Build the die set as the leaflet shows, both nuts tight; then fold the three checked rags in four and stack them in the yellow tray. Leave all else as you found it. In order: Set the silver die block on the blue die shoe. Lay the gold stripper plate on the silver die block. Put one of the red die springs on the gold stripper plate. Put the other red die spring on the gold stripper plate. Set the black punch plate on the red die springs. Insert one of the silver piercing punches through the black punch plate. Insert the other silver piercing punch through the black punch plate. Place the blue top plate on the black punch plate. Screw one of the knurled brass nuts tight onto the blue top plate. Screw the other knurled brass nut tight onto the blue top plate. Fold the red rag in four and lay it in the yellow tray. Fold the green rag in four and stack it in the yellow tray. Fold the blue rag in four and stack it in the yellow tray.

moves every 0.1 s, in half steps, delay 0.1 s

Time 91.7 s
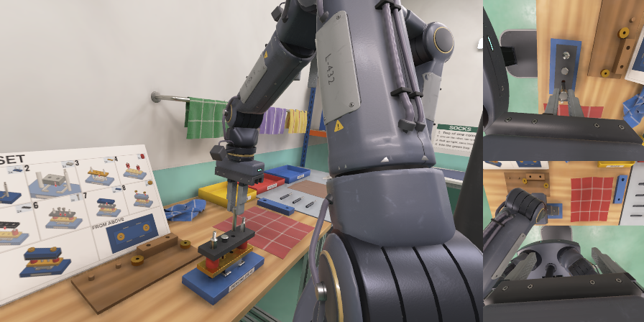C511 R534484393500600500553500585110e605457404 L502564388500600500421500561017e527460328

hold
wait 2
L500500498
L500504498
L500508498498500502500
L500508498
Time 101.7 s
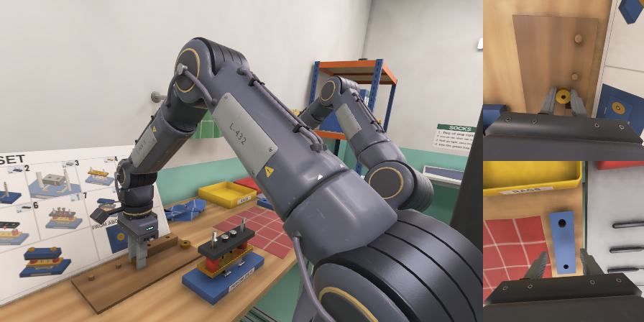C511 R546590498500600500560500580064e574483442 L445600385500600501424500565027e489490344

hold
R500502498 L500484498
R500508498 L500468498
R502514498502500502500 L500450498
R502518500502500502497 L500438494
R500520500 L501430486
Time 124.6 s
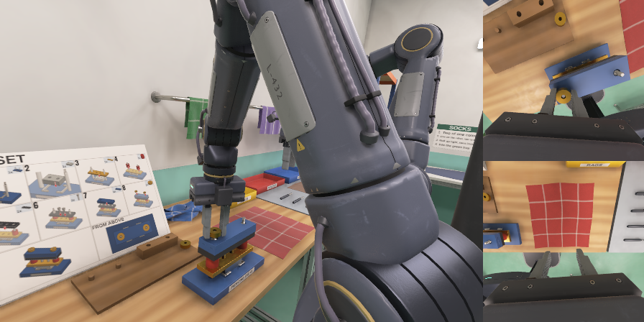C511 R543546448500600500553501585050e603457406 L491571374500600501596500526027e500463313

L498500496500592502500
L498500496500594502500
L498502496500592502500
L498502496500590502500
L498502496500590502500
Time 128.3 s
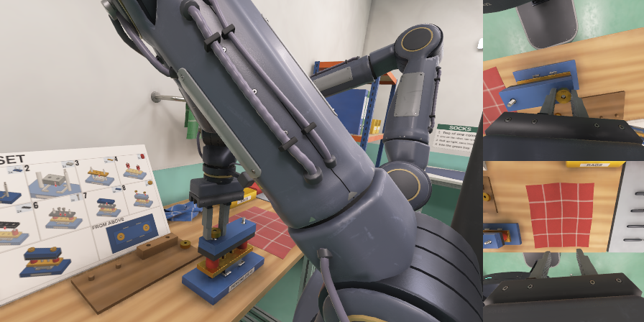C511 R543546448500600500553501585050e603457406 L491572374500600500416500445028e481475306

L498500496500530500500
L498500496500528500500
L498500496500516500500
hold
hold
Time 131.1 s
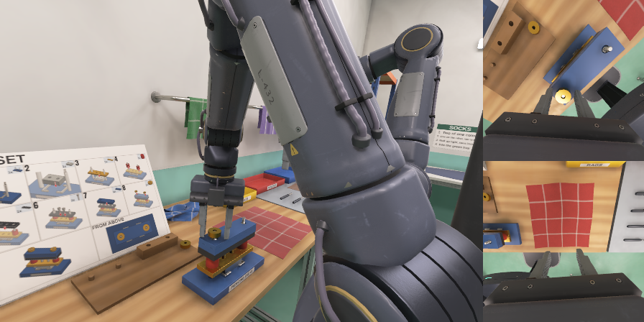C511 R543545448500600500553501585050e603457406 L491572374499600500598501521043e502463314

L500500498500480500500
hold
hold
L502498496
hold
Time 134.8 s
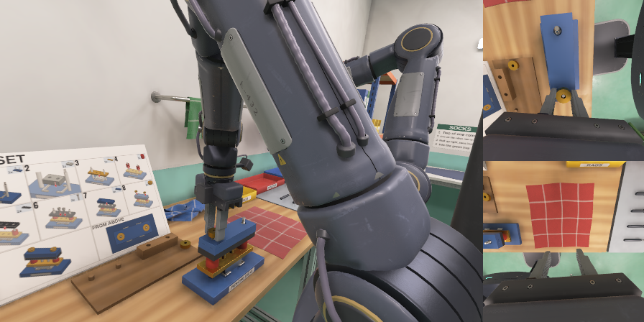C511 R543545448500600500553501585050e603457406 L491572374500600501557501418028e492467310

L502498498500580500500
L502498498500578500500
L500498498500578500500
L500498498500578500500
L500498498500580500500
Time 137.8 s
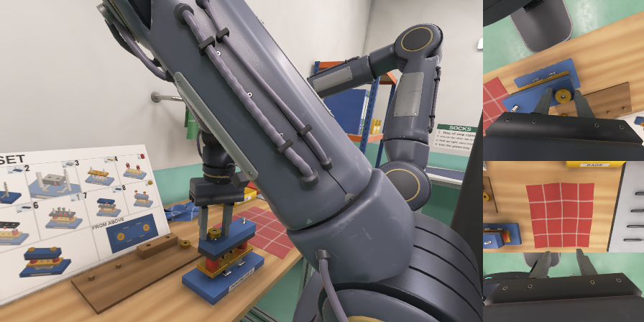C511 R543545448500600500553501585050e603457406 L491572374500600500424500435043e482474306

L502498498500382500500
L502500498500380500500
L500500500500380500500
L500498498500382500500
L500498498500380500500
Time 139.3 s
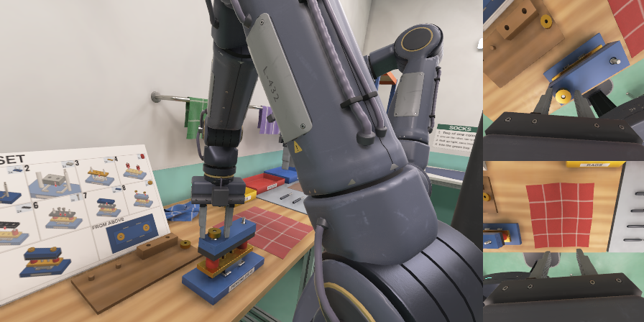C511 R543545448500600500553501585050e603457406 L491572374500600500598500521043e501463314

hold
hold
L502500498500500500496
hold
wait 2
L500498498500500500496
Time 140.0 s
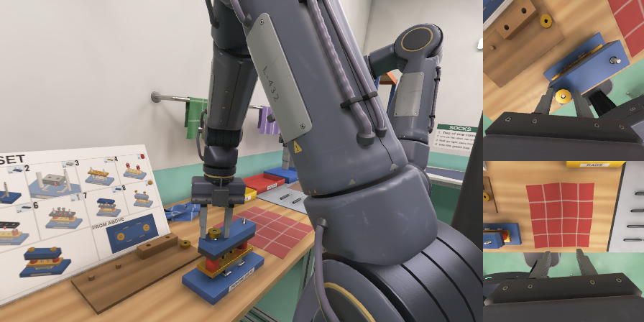C511 R543545448500600500553501585050e603457406 L492572374500600500598500521039e501463314

hold
L500498498500500500496
hold
L502500498500500500496
hold
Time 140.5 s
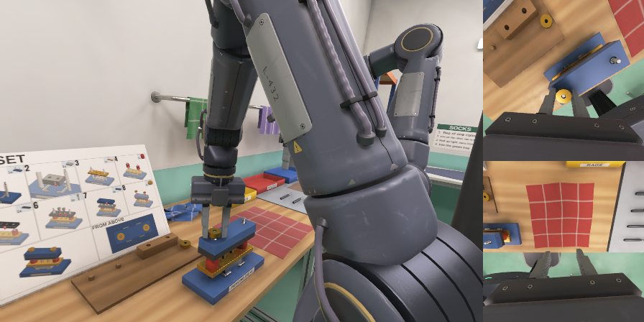C511 R543545448500600500553501585050e603457406 L491572374500600500598500521028e501463314

L502500498502500500496
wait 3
L500498498
hold
hold
L500498498500508500500
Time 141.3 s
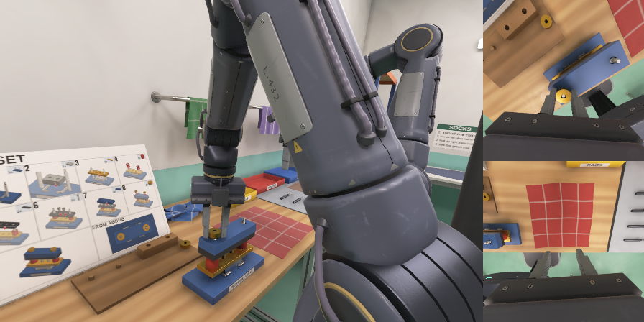C511 R543546448500600500553501585050e603457406 L491572374500600501598500521028e501463314

L500498498500538500500
L500498498500566502500
L500498498500578502500
L500498498500578500500
L500498498500580500500
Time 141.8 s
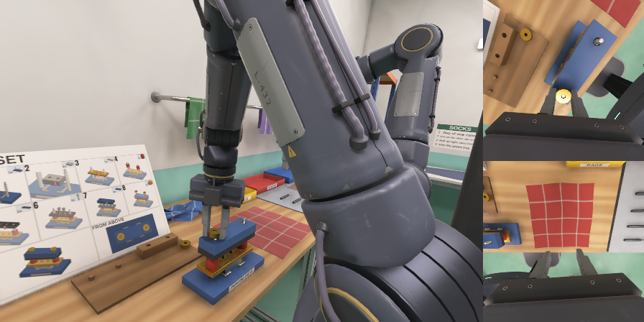C511 R543545448500600500553501585050e603457406 L491572374500600501594500466028e497465312

L500498498500580500500
L500498498500578500500
L500498498500580502500
L500498498500580502500
L500500498500580500500
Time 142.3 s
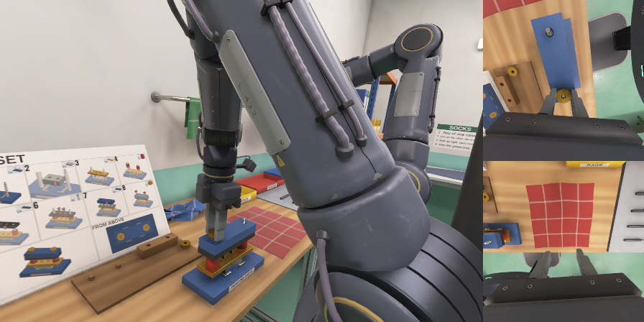C511 R543545448500600500553501585050e603457406 L491572374500600500546500411028e492468310

L502500498500580500500
L502500498500578500500
L502500498500580500500
L502500498500580500500
L502500498500580500500
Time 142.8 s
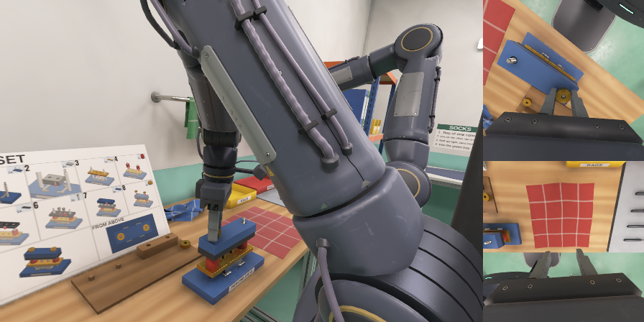C511 R543545448500600500553501585050e603457406 L491572374500600500474500404028e486471308

L502498498500580500500
L502498498500580500500
L502498498500578500500
L502498498500580500500
L502498498500578500500
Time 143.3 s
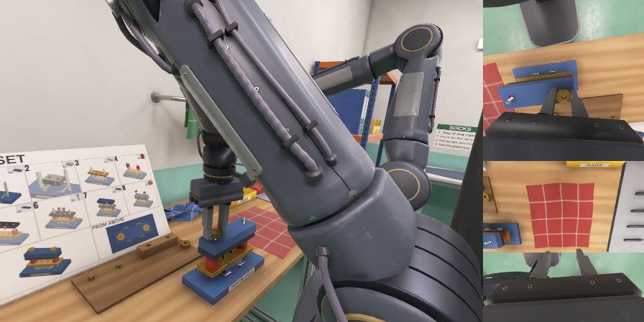C511 R543545448500600500553501585050e603457406 L491572374500600500415500447028e481475306

L500498498500572500500
L500498498500542500500
L500498498500514500500
hold
hold
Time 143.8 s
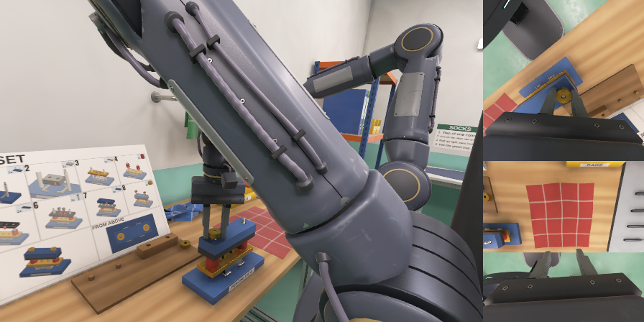C511 R543545448500600500553501585050e603457406 L491572374500600500402500479028e479477305

L500498498500500500515
hold
hold
hold
L502500498
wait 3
L502498498500468500500
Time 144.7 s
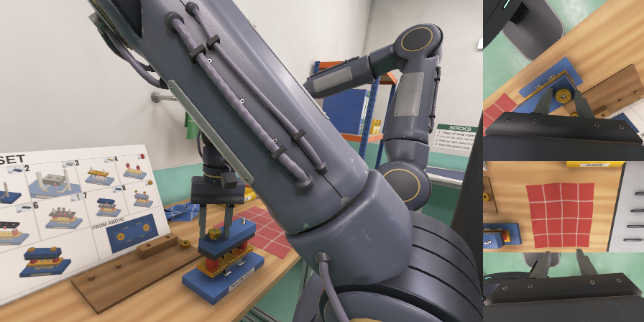C511 R543545448500600500553501585050e603457406 L491572374500600500402500479043e479477305

L502498498500420500500
L502498498500390500500
L502500498502382500500
L500498498502380500500
L500498498500382500500
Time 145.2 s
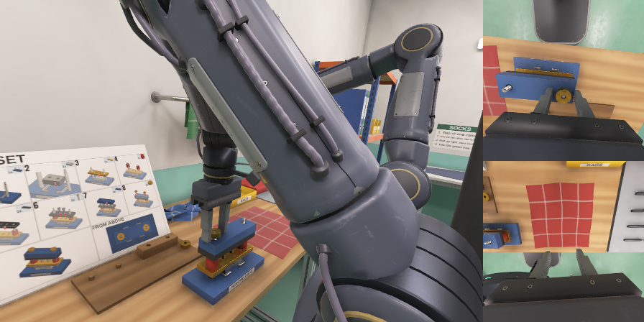C511 R543545448500600500553501585050e603457406 L492572374500600501460501408043e486472307

L500498500500382500500
L502498500500382500500
L500498498500380500500
L500498498500378500500
L500500496500380500500
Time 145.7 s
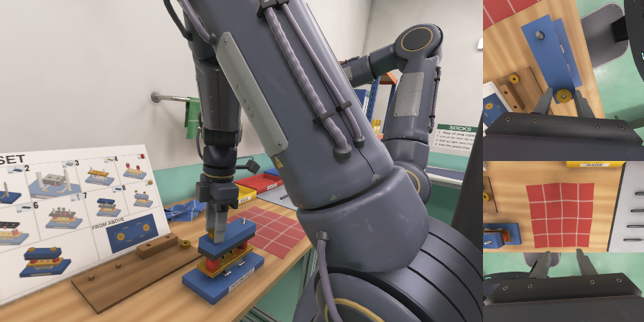C511 R543545448500600500553501585050e603457406 L491572374500600501566501425043e494467311

L502500498500382500500
L502498498500382500500
L502498498500380500500
L500498498500412500500
L500498498500462500500
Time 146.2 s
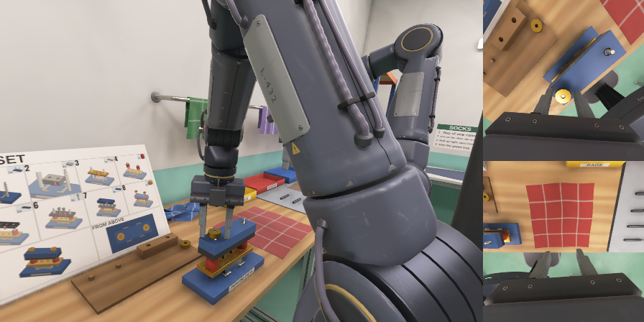C511 R543545448500600500553501585050e603457406 L492572374499600500598501517043e501463314

hold
L500500496
hold
hold
L500498498500500500496
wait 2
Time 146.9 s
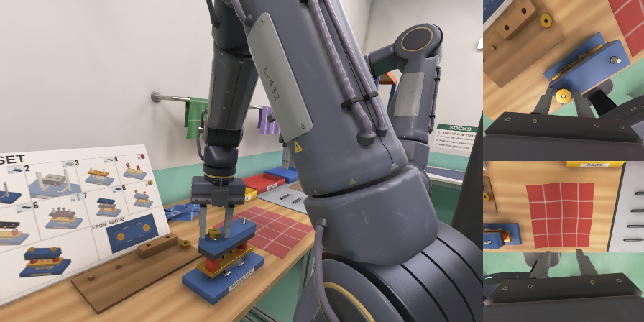C511 R543545448500600500553501585050e603457406 L491572374500600500598500521042e502463314

hold
L502500498502500500496
hold
L500498498500500500496
hold
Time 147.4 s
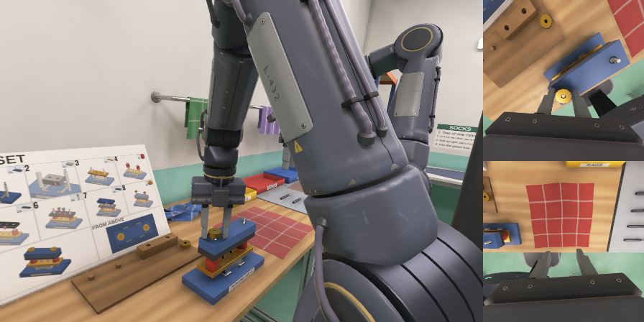C511 R543545448500600500553501585050e603457406 L491572374500600501598500521030e502463314

L500500498500500500496
hold
L500500498500500500496
hold
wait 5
L500498498500508500500
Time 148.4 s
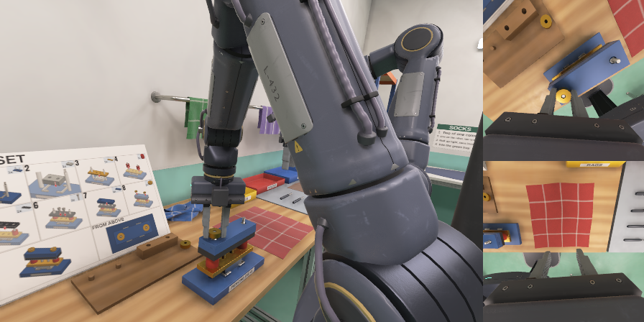C511 R543546448500600500553501585050e603457406 L491572374500600500598500521028e502463314

L502500498500536500500
L502500496500564500500
L502500496500578500500
L502500496500580500500
L500498498500578500500
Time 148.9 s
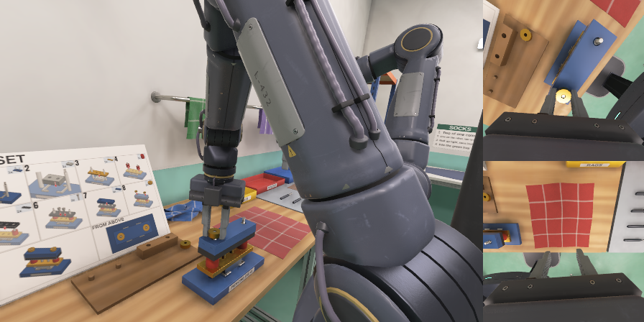C511 R543546448500600500553501585050e603457406 L491572374500600501594500466028e497465312

L500498498500578500500
L500498498500580502500
L500498498500580502500
L500498498500580500500
L502498498500580500500
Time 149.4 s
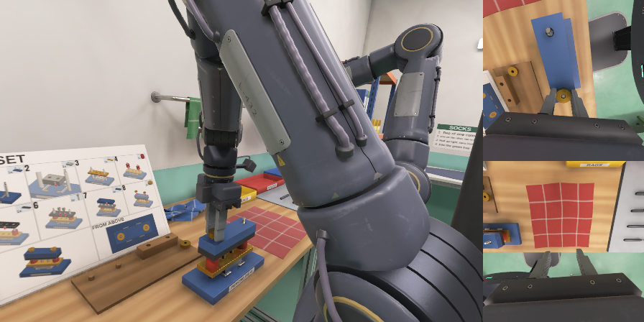C511 R543545448500600500553501585050e603457406 L491572374500600500546500411028e492468310

L502498498500580500500
L502498498500580500500
L502498498500580500500
L502498498500580500500
L502498498500580500500
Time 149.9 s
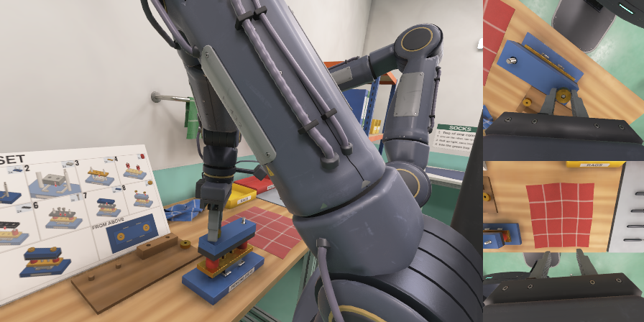C511 R543545448500600500553501585050e603457406 L491572374500600500466500406028e487471308

L502498498500580500500
L502498498500578500500
L502498498500580500500
L502498498500580500500
L502498498500578500500
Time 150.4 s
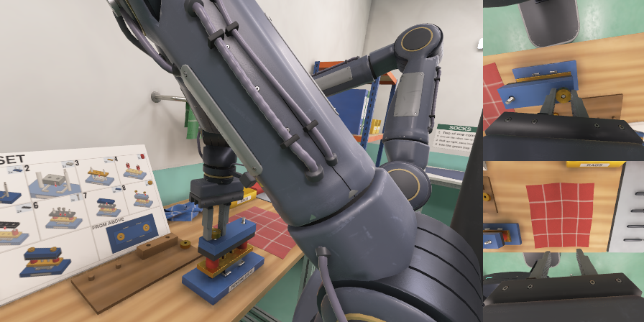C511 R543545448500600500553501585050e603457406 L491572374500600500411500454028e481475306

L500498498500570500500
L500498498500544500500
L500498498500514500500
hold
hold
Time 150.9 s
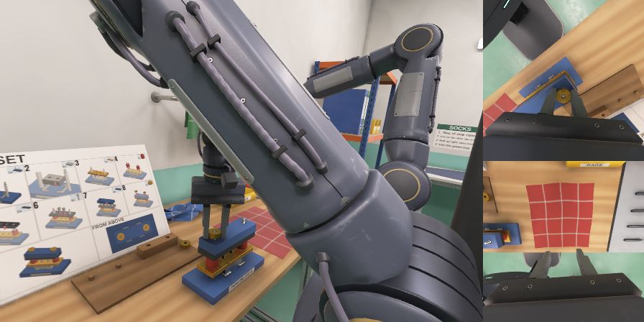C511 R543545448500600500553501585050e603457406 L491572374500600500402500479028e479477305

L500498498500500500515
hold
hold
hold
L502500498
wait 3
L502498498500468500500
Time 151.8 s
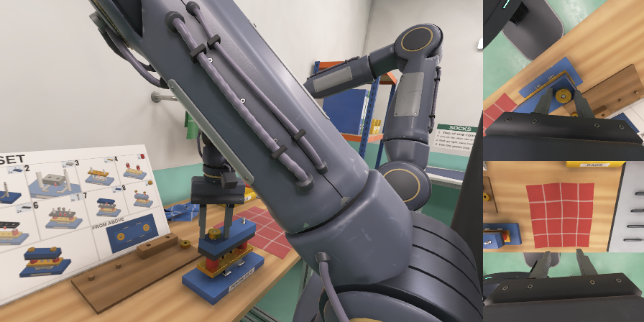C511 R543545448500600500553501585050e603457406 L491572374500600500402500479043e479477305

L502498498500420500500
L502498498500390500500
L502500498500384500500
L500498498502382500500
L500498498500380500500
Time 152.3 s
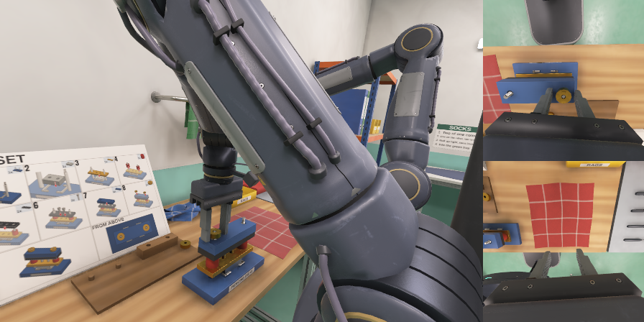C511 R543545448500600500553501585050e603457406 L492572374500600500449500414043e486472307

L500498498500380500500
L500500500500382500500
L500500498500382500500
L500498498500380500500
L502498498500382500500
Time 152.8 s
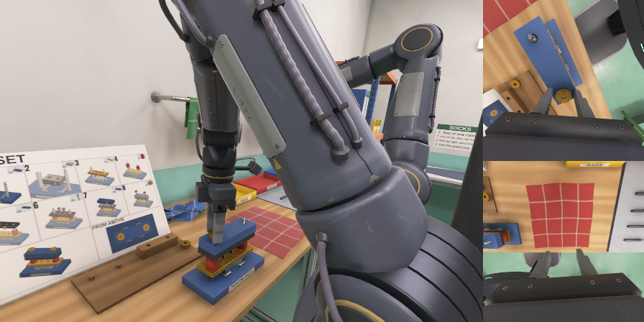C511 R543545448500600500553501585050e603457406 L491572374500600501556500417043e494467311

L502498498500382500500
L502498498500382500500
L500498498500380500500
L500498498500412500500
L500498498500460500500
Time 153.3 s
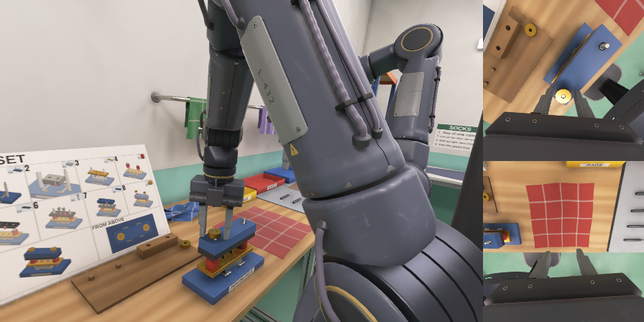C511 R543545448500600500553501585050e603457406 L491572374500600501599500512043e501463314

hold
L500500498
hold
hold
L502498498500500500496
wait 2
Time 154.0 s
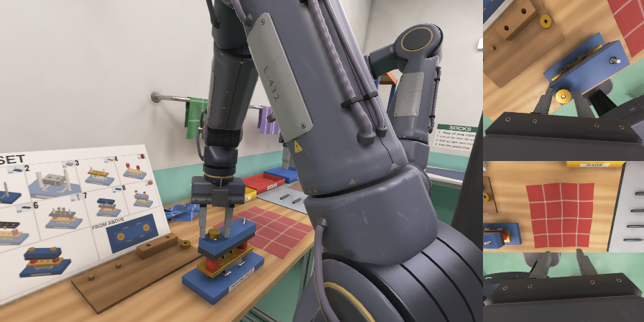C511 R543545448500600500553501585050e603457406 L492572374500600500598500521043e502463314

hold
L500500498500500500496
hold
L500500498500500500496
hold
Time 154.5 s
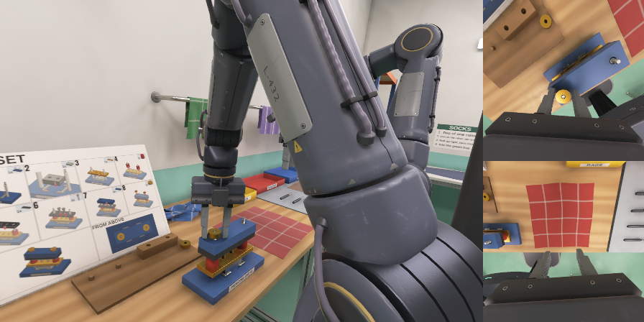C511 R543545448500600500553501585050e603457406 L491572374500600500598500521031e502463314

L500498496500500500496
hold
L502498496500500502496
hold
hold
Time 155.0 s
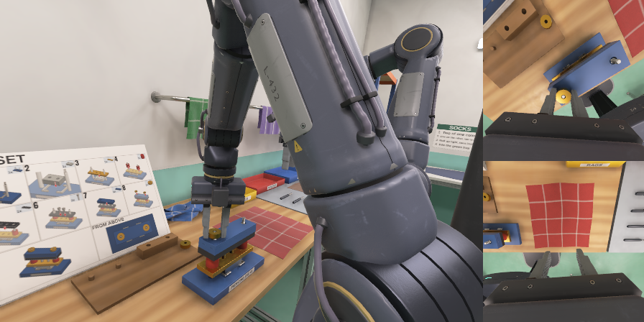C511 R543545448500600500553501585050e603457406 L491572374499600500598501521028e502463314

L502498498
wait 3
L502498498500508500500
L502498498500536500500
L502498498500566500500
L500498498500578500500
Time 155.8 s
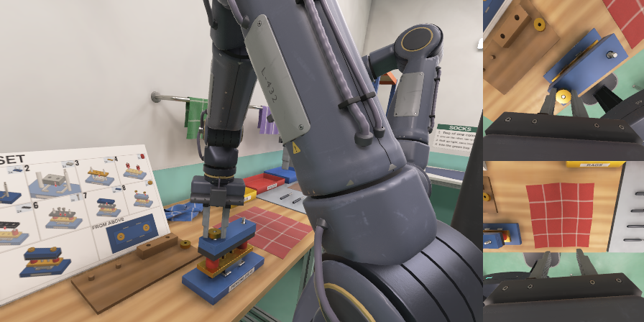C511 R543545448500600500553501585050e603457406 L491572374499600500600501495028e500464314

L500498498500580500500
L500498498500578500500
L500498498500578500500
L500498498500578500500
L500498496500578500500
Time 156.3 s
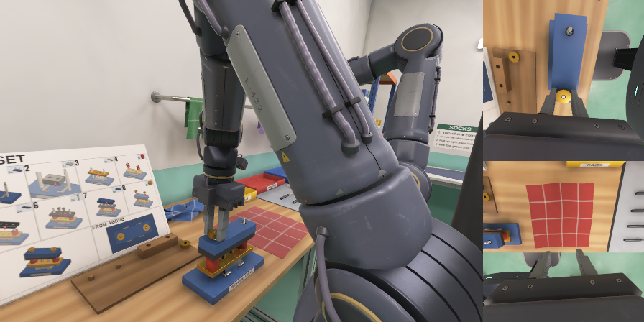C511 R543545448500600500553501585050e603457406 L492572374500600500570500429028e494466311

L500498496500580500500
L500498496500578500500
L500498498500578500500
L502498498500580500500
L502498498500580500500
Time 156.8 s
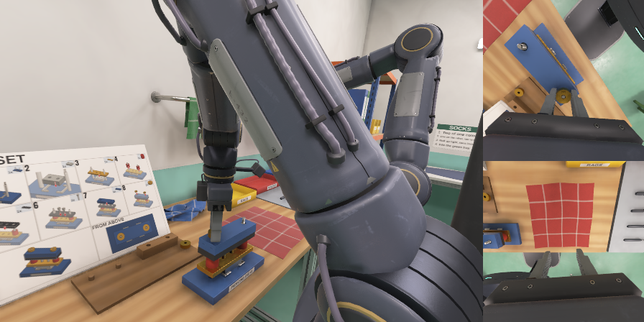C511 R543545448500600500553501585050e603457406 L492572374500600500502500400028e489470309

L500498498500578500500
L500498498500580500500
L500498498500580500500
L500498498500580500500
L500498498500580500500
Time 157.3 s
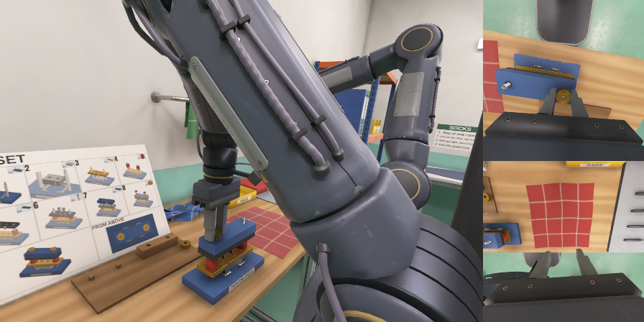C511 R543545448500600500553501585050e603457406 L492572374500600500434500425028e483473307

L500498498500578500500
L500498498500580500500
L500498498500572500500
L502498498500544500500
hold
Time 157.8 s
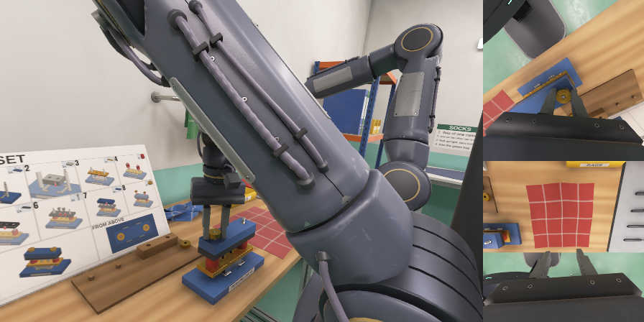C511 R543545448500600500553501585050e603457406 L491572374500600500402500478028e479477306

L502498498502502500500
hold
L502498498500500500500
hold
hold
L502498498500500500515
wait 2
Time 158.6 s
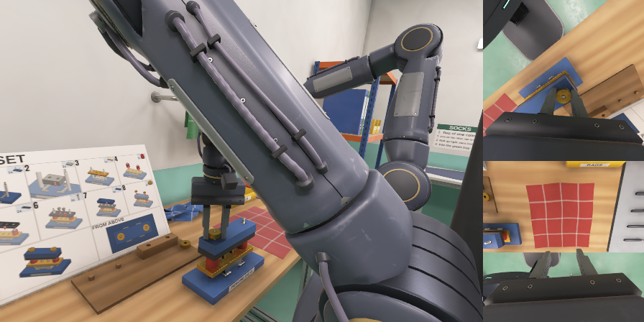C511 R543545448500600500553501585050e603457406 L491572374500600500402500479028e479477305

hold
L500500498
hold
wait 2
L500498498500468500500
L500498498500420500500
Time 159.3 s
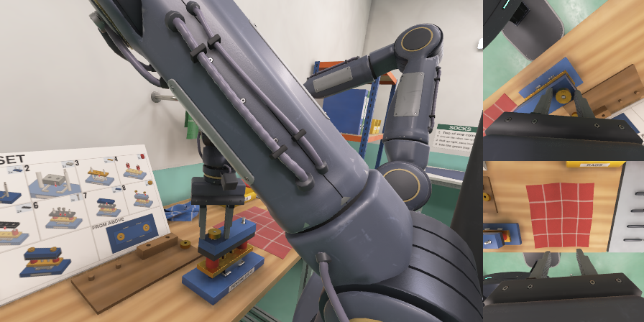C511 R543545448500600500553501585050e603457406 L492572374500600500403500476043e480477306

L502498500500392500500
L502498500500382500500
L500498500500382500500
L500500498500382500500
L500500498500378500500
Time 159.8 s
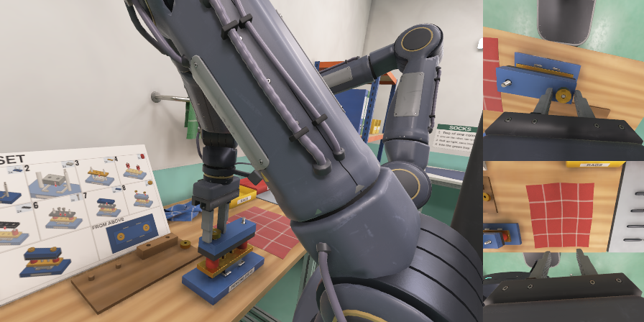C511 R543545448500600500553501585050e603457406 L491572374500600500481500402043e487471308

L502498498500380500500
L502498498500380502500
L502498498500382502500
L500498498500382500500
L500500498502382500500
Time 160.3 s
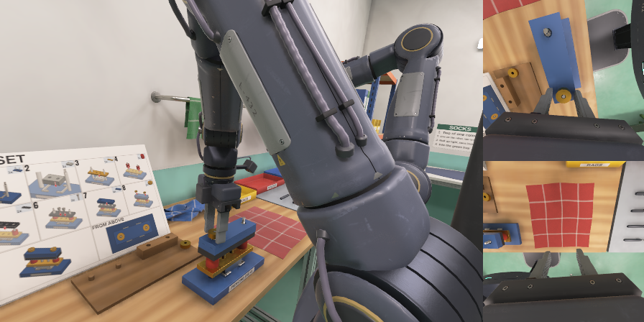C511 R543545448500600500553501585050e603457406 L492572374500600500580500440043e496466312

L500500498500380500500
L502498498500384500500
L500498498500412500500
L500498498500458500500
L500498498
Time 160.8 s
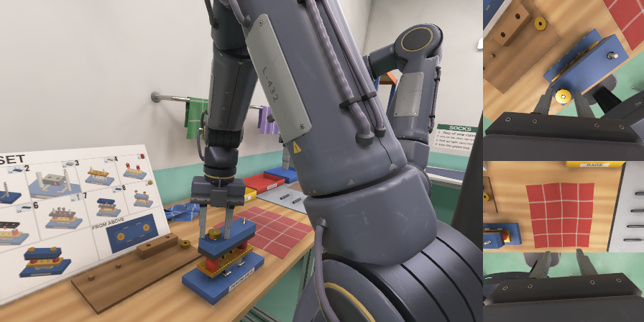C511 R543545448500600500553501585050e603457406 L491572374499600500598501520043e502463315

hold
hold
L502500496500500500496
hold
L500498498
hold
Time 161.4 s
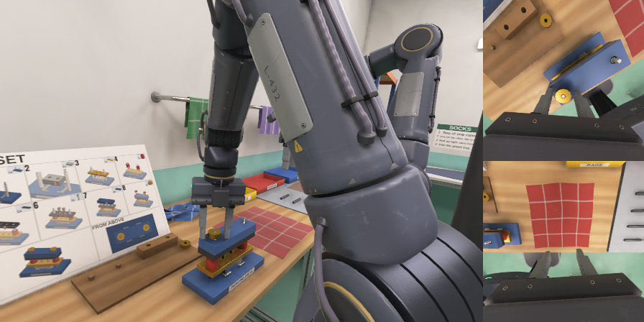C511 R543545448500600500553501585050e603457406 L492572374500600500598500521039e502463314

L500498498502500500496
hold
L502500498500500500496
hold
L500498498500500500496
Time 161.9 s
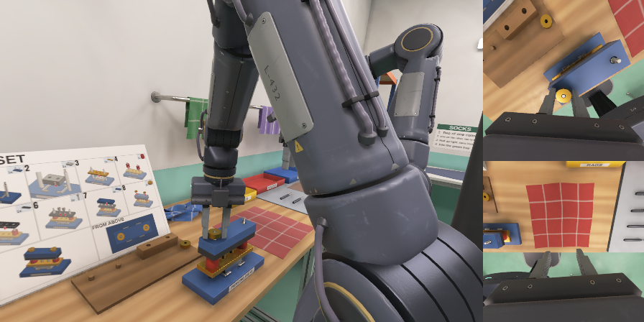C511 R543545448500600500553501585050e603457406 L492572374500600500598500521031e502463314

L500498498
L500498498500500500496
hold
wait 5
L500498498500508500500
L500498498500538500500
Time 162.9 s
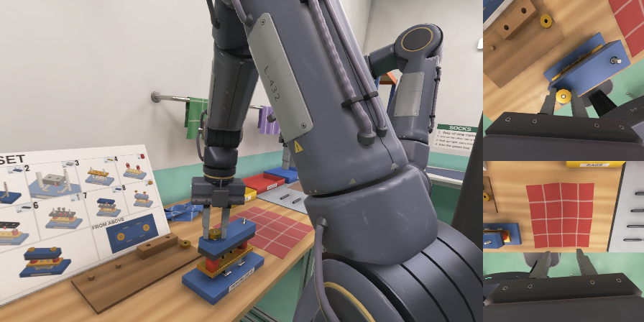C511 R543545448500600500553501585050e603457406 L491572374500600500598500519028e502463314

L502498498500566500500
L502498498500578500500
L500498498500578500500
L500498498500580500500
L500498498500580500500
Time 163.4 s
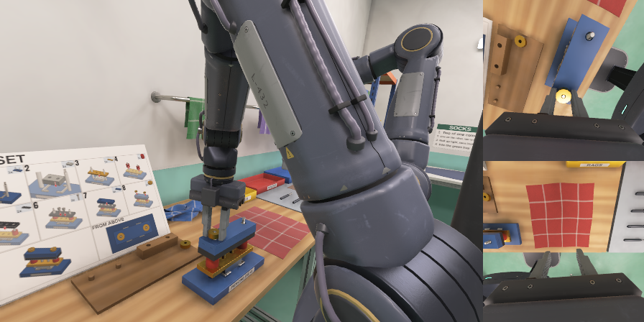C511 R543545448500600500553501585050e603457406 L491572374500600500588500452028e496465312

L502498498500580500500
L502498498500578500500
L502498498500578500500
L502498498500580500500
L502498498500580500500
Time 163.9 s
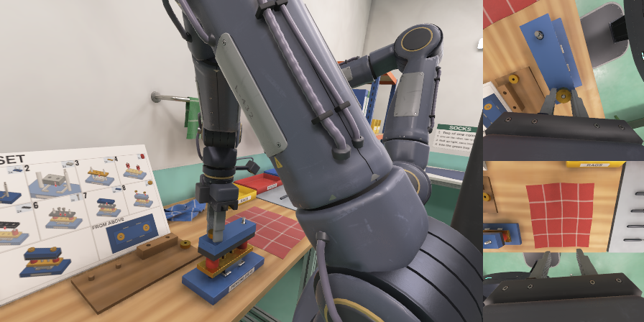C511 R543545448500600500553501585050e603457406 L491572374500600500532500405028e491468310

L502498498500580500500
L502498498500578500500
L502498498500580500500
L502498498500580500500
L500498498500580500500
